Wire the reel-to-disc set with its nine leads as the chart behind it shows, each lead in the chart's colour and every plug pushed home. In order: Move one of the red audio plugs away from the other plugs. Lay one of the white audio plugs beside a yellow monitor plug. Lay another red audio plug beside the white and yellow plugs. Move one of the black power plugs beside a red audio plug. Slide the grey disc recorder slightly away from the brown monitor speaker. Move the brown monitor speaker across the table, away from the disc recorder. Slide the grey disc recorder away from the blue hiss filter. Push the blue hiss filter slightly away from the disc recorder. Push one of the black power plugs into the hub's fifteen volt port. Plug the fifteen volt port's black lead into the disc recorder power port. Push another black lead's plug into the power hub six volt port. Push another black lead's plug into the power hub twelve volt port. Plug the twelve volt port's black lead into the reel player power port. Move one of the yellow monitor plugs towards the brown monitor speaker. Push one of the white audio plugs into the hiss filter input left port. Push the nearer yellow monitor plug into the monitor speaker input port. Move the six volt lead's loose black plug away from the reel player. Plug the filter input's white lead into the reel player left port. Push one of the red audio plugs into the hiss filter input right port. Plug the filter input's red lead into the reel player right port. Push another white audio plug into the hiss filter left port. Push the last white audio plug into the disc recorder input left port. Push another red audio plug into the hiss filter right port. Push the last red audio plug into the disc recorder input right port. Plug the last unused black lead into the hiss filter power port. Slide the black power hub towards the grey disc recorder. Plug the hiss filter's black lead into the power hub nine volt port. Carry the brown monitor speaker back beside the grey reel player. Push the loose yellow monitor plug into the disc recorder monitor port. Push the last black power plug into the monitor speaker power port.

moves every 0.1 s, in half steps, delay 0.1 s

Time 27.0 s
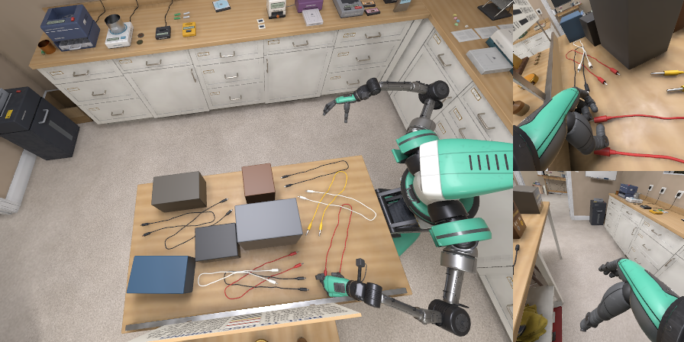C565 R593753442478588457411500546096t515488623i521606624m504606625r487607622l472604602e709729457 L562775251499595531600498508015t517474606i517433607m506456575r490460566l479461559e665757216

L497510503
L497510503
L499510503
L500510500
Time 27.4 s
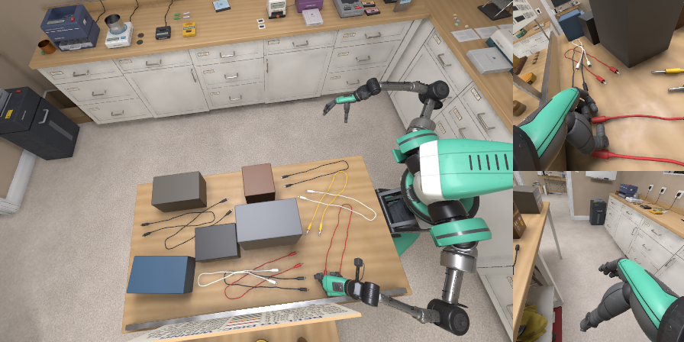C565 R593753442478588457411500546096t515488623i521606624m504606625r487607622l472604602e709729457 L561777251499595531600498508015t517474606i517433607m506456575r490460566l479461559e664758217

L500510500
L501510502
L501512502
L501512502
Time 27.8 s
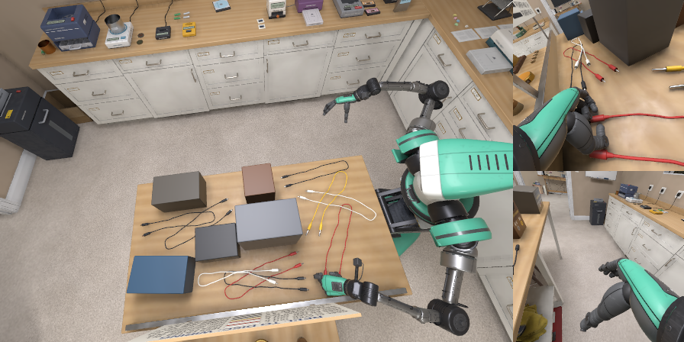C565 R593753442478588457411500546096t515488623i521606624m504606625r487607622l472604602e709729457 L561780251499595531600498508015t517474606i517433607m506456575r490460566l479461559e665759217

L500510500
L500500500
L500498500m500500501
hold
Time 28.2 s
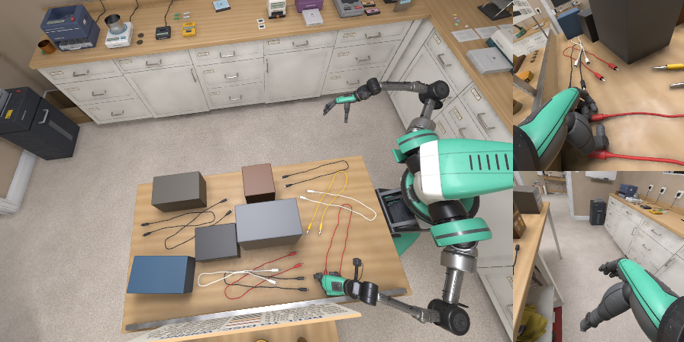C565 R593753442478588457411500546096t515488623i521606624m504606625r487607622l472604602e709729457 L561780251499595531600498508015t517474606i517433607m506456574r490460566l479461559e665759217

hold
hold
hold
L500498500496500500500
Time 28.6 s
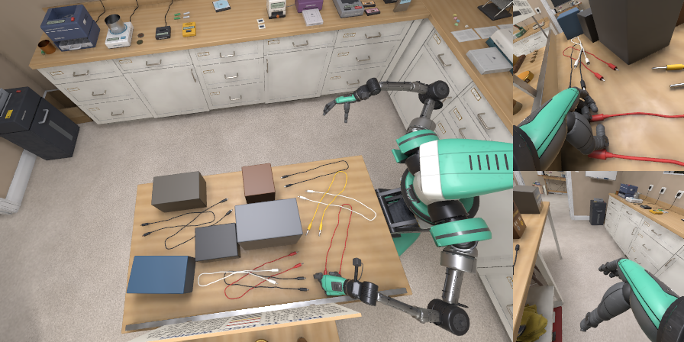C565 R593753442478588457411500546096t515488623i521606624m504606625r487607622l472604602e709729457 L561780251499595531600498508014t517474606i517432607m506457574r490460566l479461559e665759217

L500496500489500500500
L501498502483502501500
L501502502480502500500
L500504500487500499500
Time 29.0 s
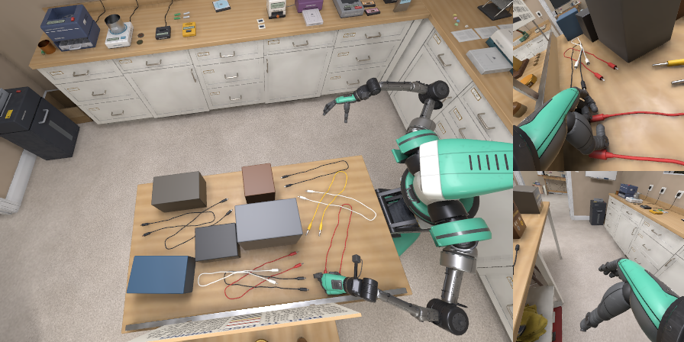C565 R593753442478588457411500546096t515488623i521606624m504606625r487607622l472604602e709729457 L561780251499597523600499508014t517474606i517432607m506457574r490460566l479461559e664758217

L500504500493500499500
L500504500
hold
hold
L500500500t500495501i500504501
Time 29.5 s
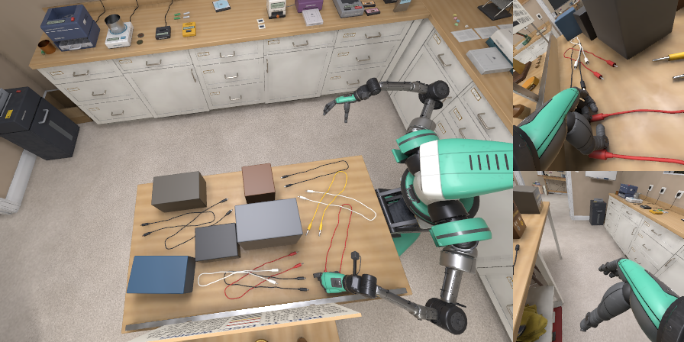C565 R593753442478588457411500546096t515488623i521606624m504606625r487607622l472604602e709729457 L561780251500598518600499508014t517474606i517433607m506457574r490460566l479461559e663758217

L500498500
Lt501496500i501505500
Lt501498500i501505500
Li501505500
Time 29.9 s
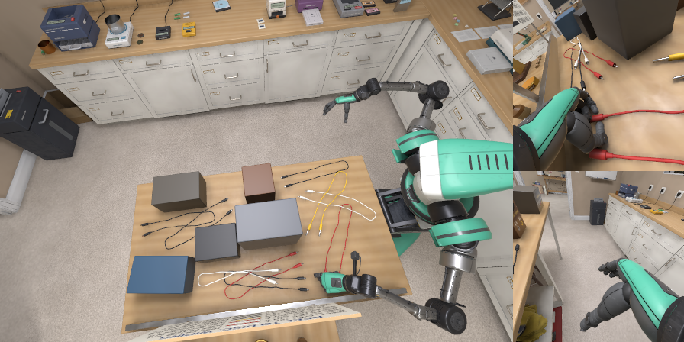C565 R593753442478588457411500546096t515488623i521606624m504606625r487607622l472604602e709729457 L561780251500598518600498508007t518469607i518438608m506457574r490460566l479461559e662758217

Lt500498500i500505500
Lt500497500i500505500
Lt500496500i501505500
L500496500t500498498i501503498
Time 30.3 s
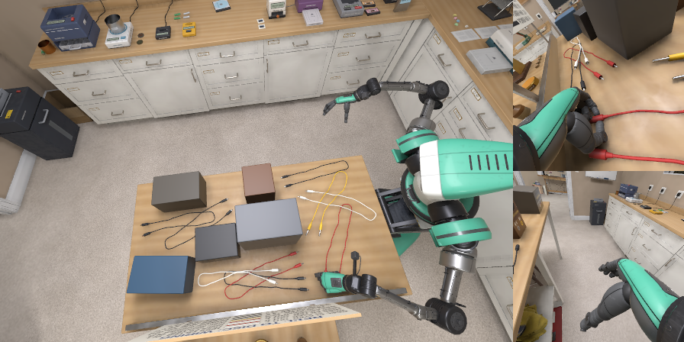C565 R593753442478588457411500546096t515488623i521606624m504606625r487607622l472604602e709729457 L561780251500598518600499508003t518467607i518442608m506457574r490460566l479461559e662758217

L500492500t501491494i502509493m500500497r500499498l500500498
L500488500t502484490i503515489r500500497
L500488500t502483490i503515490m500500497r500500497l501500497
Lt502483491i503516491m500500497r500500497
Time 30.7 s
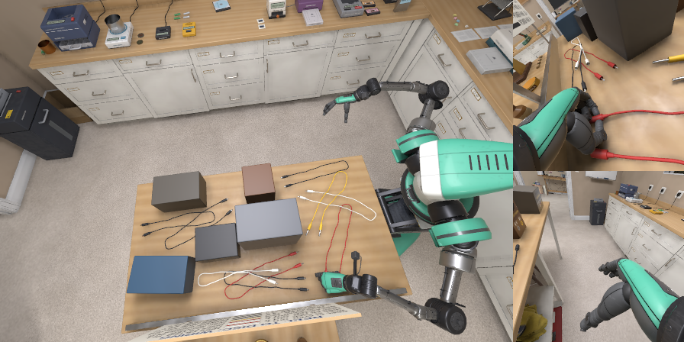C565 R593753442478588457411500546096t515488623i521606624m504606625r487607622l472604602e709729457 L561779251500598518600498508000t518466605i519444606m506456572r490460564l479461557e662758218

L500496500m500500497r500500497l501499498
Lm500500497r500500497l500500498
Lm500500497r500500497l500500498
hold
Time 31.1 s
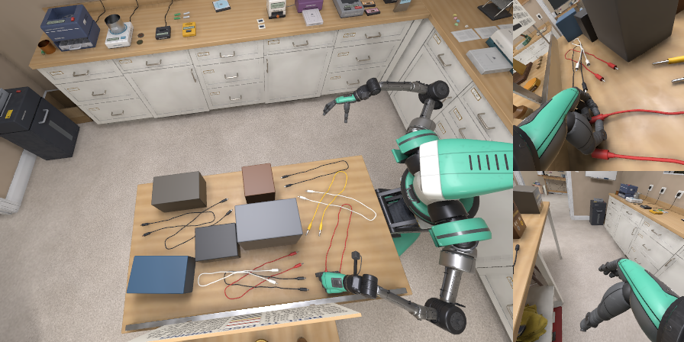C565 R593753442478588457411500546096t515488623i521606624m504606625r487607622l472604602e709729457 L561778251500598518600498508000t518465606i519444607m506456568r490460561l479460555e662758218

Li503516490m500500497r500499497l500499498
L503494501
L503488501m500500497l500499498
L504482500
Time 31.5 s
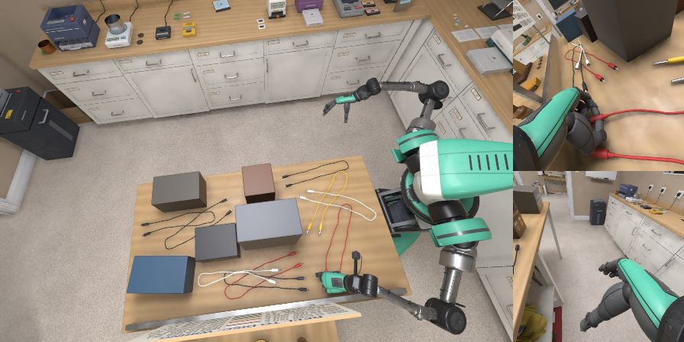C565 R593753442478588457411500546096t515488623i521606624m504606625r487607622l472604602e709729457 L561777251500598518600499508000t518465606i519444607m507456565r490460558l479460552e662758218

L508478503m500499498r500499499l500499499
L525482513
L545488522
L565496528r499499499
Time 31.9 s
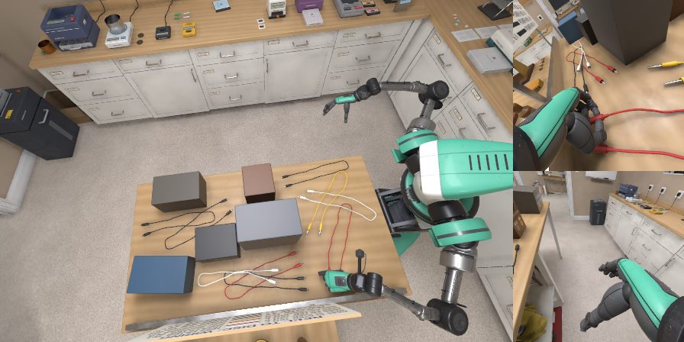C565 R593753442478588457411500546096t515488623i521606624m504606625r487607622l472604602e709729457 L565774253500598518600499508001t518465606i519444607m507455563r490459557l478459551e663757217

L575500532500496500500
L579504535499492498500
L578508534499488498500
L575510531501486497500
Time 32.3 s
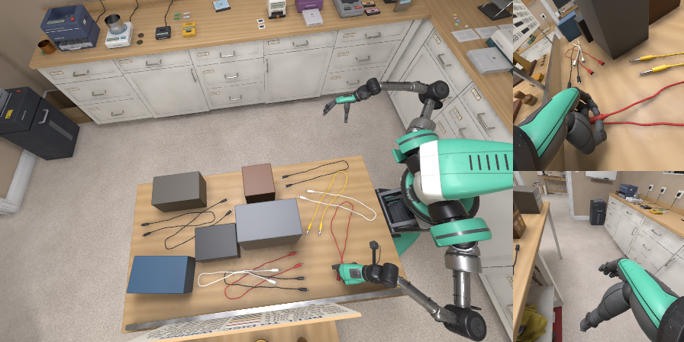C565 R593753442478588457411500546096t515488623i521606624m504606625r487607622l472604602e709729457 L580774260499599517599499512001t518465606i519444607m507455563r490458556l478458551e674754213

L569512527501486497500
L550514520502490499500
L530518513500494500500
L513520505
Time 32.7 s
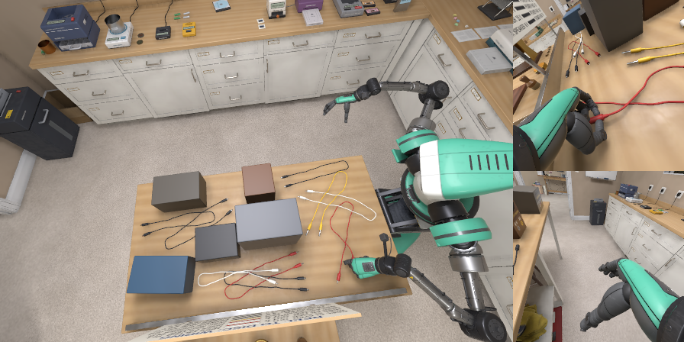C565 R593753442478588457411500546096t515488623i521606624m504606625r487607622l472604602e709729457 L592776265497598518598499520001t518465606i519444607m507455563r490458556l478458551e684748211

L503520503501500497500
L500514500
L500508500
L500504500
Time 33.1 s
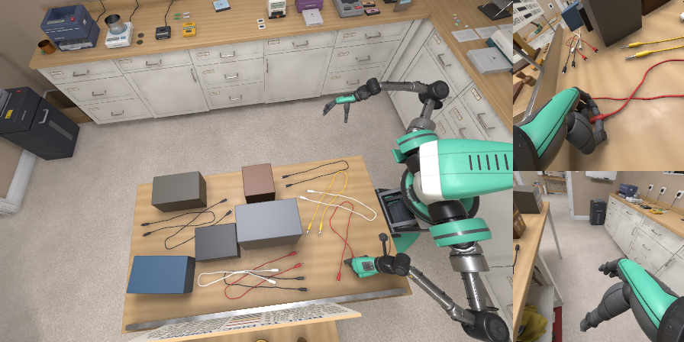C565 R593753442478588457411500546096t515488623i521606624m504606625r487607622l472604602e709729457 L593780265498598518598498521001t518465606i519444607m507455563r490458556l478458551e686748211

hold
hold
Lt501487493i502512492r500499500
Lt501495498i501505498
Lt500501500i499500500r500501500
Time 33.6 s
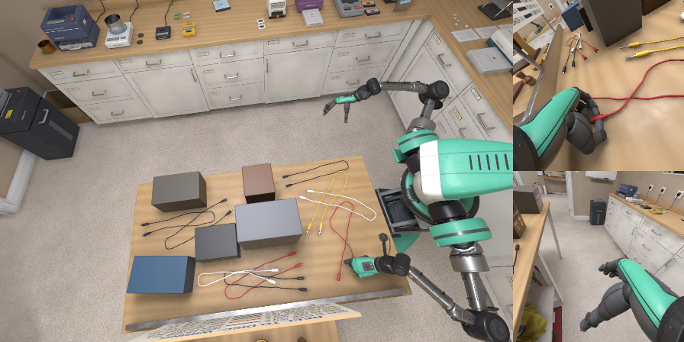C565 R593753442478588457411500546096t515488623i521606624m504606625r487607622l472604602e709729457 L593780265498598518598498521001t518465606i519444607m507455563r490458556l478458551e686748211

Li499499500r500501500
Lt500502500i500499500
Lt500503500i500498500
Lt500506501i499493500m500500502r500500501l500501501
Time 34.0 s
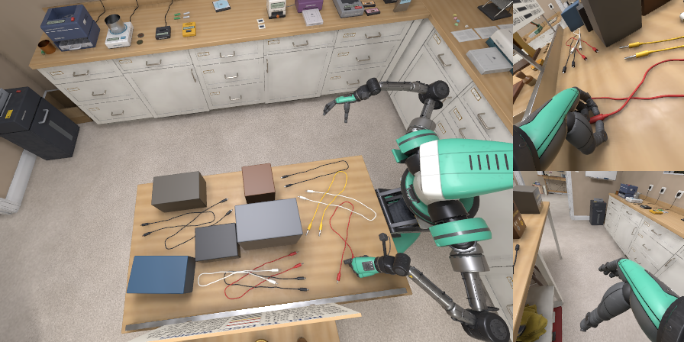C565 R593753442478588457411500546096t515488623i521606624m504606625r487607622l472604602e709729457 L593780265498598518598498521003t518467606i519442607m507455563r490458556l478458551e686748211

Lt499510501i498488500m500501506r500500502l500501504
Lt499510502i498488501r500501506l500501503
Lt498508501i498491501m500500506r500501504l501501505
Lt499501501i499497501m500500507r500501507l501501506
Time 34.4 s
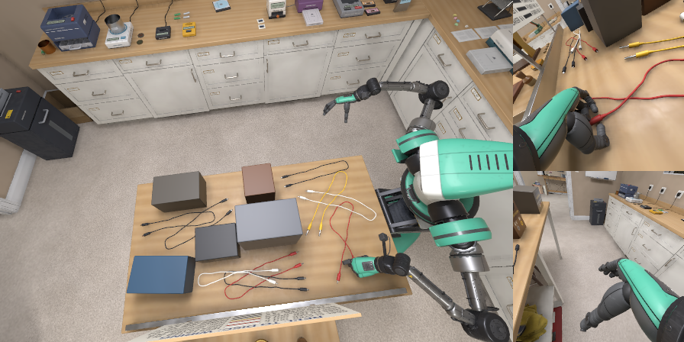C565 R593753442478588457411500546096t515488623i521606624m504606625r487607622l472604602e709729457 L593780265498598518598498521016t518475606i518432607m507456567r490459559l478460554e686748211

Lt500495499i501504499m500500505r500500504l501501504
Lt501488496i502512496m499500500r500499500l501500500
Lt501482494i503517493m500500497r500500497l501500497
L499500498t501485495i502514495m500500497r500500497
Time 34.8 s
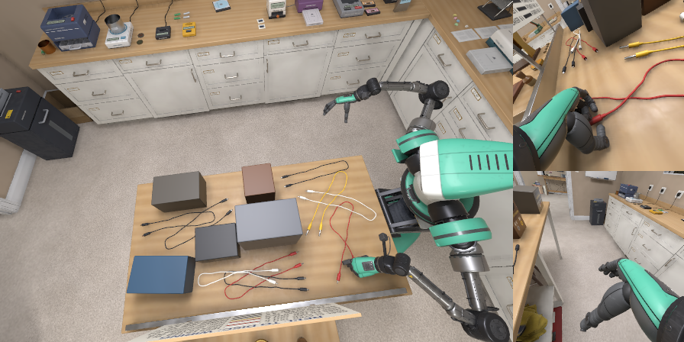C565 R593753442478588457411500546096t515488623i521606624m504606625r487607622l472604602e709729457 L593780265498598518598498521012t517473605i518435606m506456573r490459565l479461559e686748211

L500490500t499507502i498492505m500500502r500500502l500500502
L500478500499498503500t499511503i498489505r500500502l500500502
L499456498501494502500t499512504i498488504r500500502
L500434496502488499500t500504502i499496501m500500502r500500502l500500501
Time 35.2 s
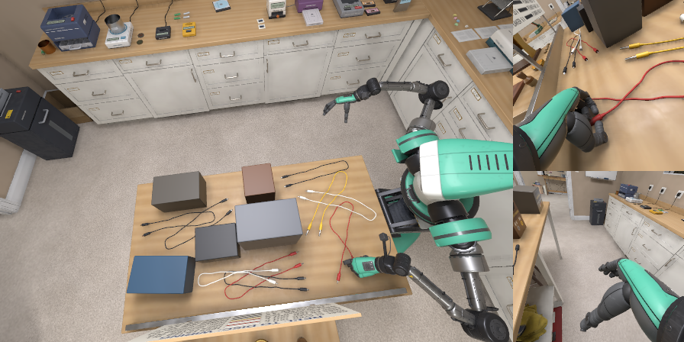C565 R593753442478588457411500546096t515488623i521606624m504606625r487607622l472604602e709729457 L593778265497598518598499521010t517471605i518435608m506457573r490460564l479461558e686748211

L498414495503478501500i500501499e460502504
L498402495503472501500t500498499e446502506
L498392495505468502500e431500513
L498390495505466502500t500499500e422496517
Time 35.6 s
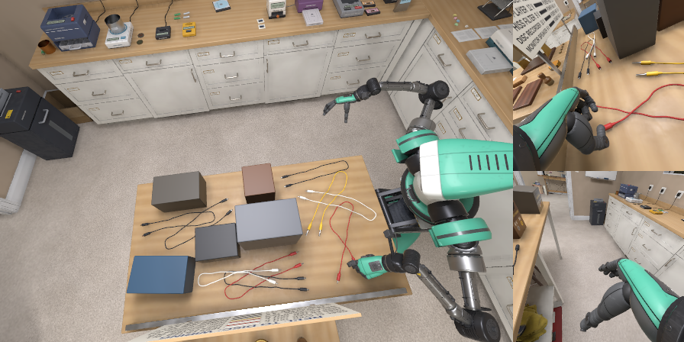C565 R593753442478588457411500546096t515488623i521606624m504606625r487607622l472604602e709729457 L592762264494598519594499535015t517475607i517432608m506457574r490460566l479461559e678748212

L497390493505466502500e420482522
L495392493503466503500e430456524
L491394495503466503500e445434524
L486398493503468503500e458424525
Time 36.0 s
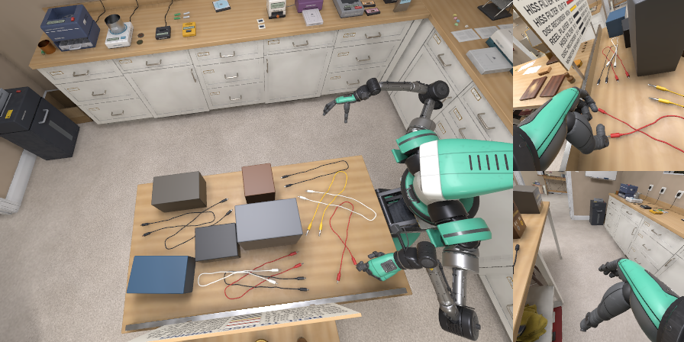C565 R593753442478588457411500546096t515488623i521606624m504606625r487607622l472604602e709729457 L592739263487597521583498556014t517474607i517432608m506457574r490460566l479461559e663744216

L465416489503474503500e467428525
L442438486503482503500e472438525
Re500496500 L421472484502486504500e481450521
L410502485502488504500e484470518
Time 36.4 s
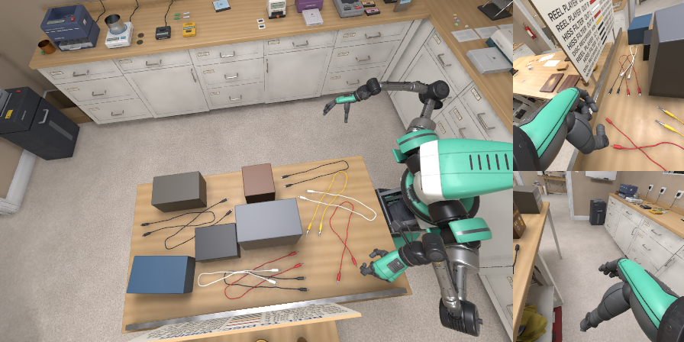C565 R593753442478588457411500546096t515488623i521606624m504606625r487607622l472604602e709729457 L583720261482596521570498572014t517474607i517432608m506457574r490460566l479461559e655727222

L408534486504490505500e478498514
L409554487506490508500e476516510
L413568490506488508500
L415570489506488508500
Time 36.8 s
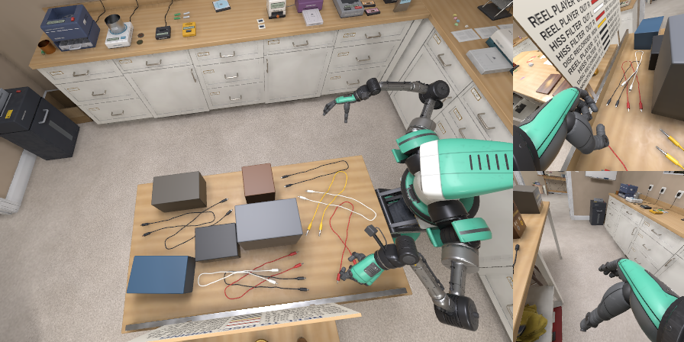C565 R593754442478588457411500546096t515488623i521606624m504606625r487607622l472604602e709729457 L566725258478595521564498576014t517474607i517432608m506457574r490460566l479461559e651727225

L414570492506490508500
L414572492507490510500
L414572492507490510500
L414572492504488509500
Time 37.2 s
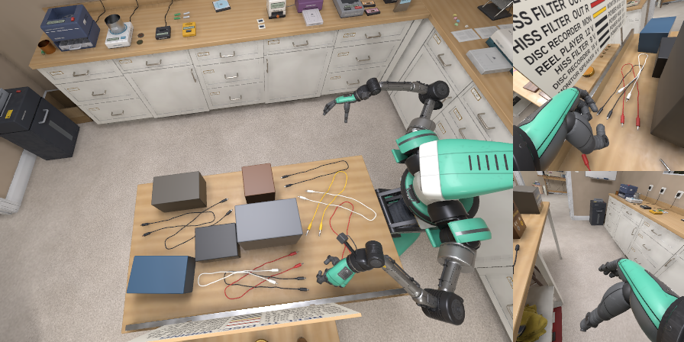C565 R593753442478588457411500546096t515488623i521606624m504606625r487607622l472604602e709729457 L548739256471593523558498581014t517474607i517432608m506457574r490460566l479461559e644732228

L414572492504488509500
L414572492504490509500
L414572492506490508500
L415574491506488508500
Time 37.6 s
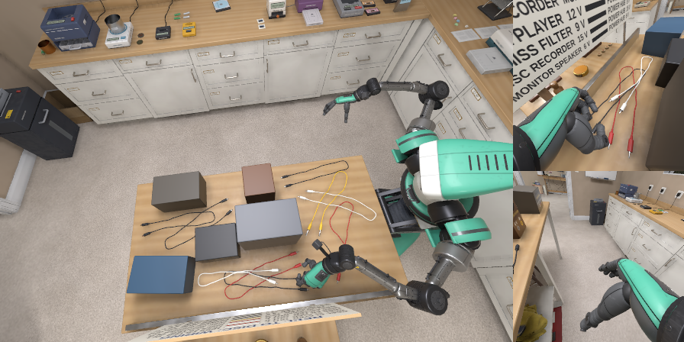C565 R593753442478588457411500546096t515488623i521606624m504606625r487607622l472604602e709729457 L528755253464590523551498586014t517474607i517432608m506457574r490460566l479461559e634739237

L421572493504490509500
L431566497503492507500
L452552501501494506500
L473536503
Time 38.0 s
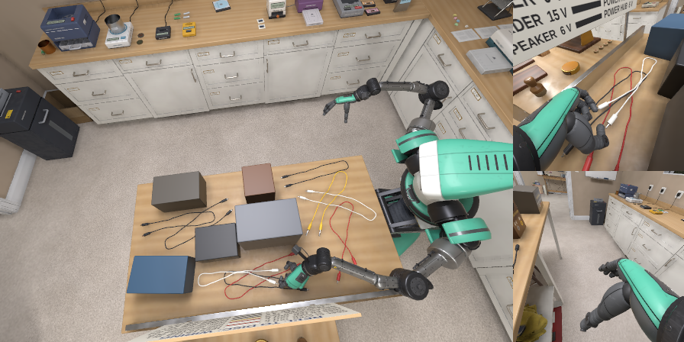C565 R593753442478588457411500546096t515488623i521606624m504606625r487607622l472604602e709729457 L513767252459588523545498589014t517474607i517432608m506457574r490460566l479461559e627742245

L487520501
L496508502501500502500e499498503
hold
hold
